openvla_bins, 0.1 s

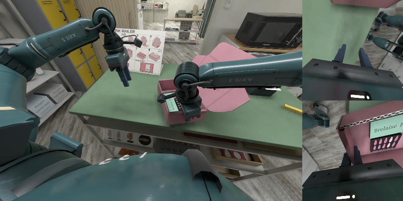R 150 71 422, 26 65 72, -14 -71 69, 9. L -104 -87 442, 18 74 65, -5 66 -75, 40. Base. Head 21 46. Camera 1286, 0 -70 -71

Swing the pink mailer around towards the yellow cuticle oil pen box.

138 127 128 128 115 116 1 129 129 127 131 139 138 93 128 128 128 128 128
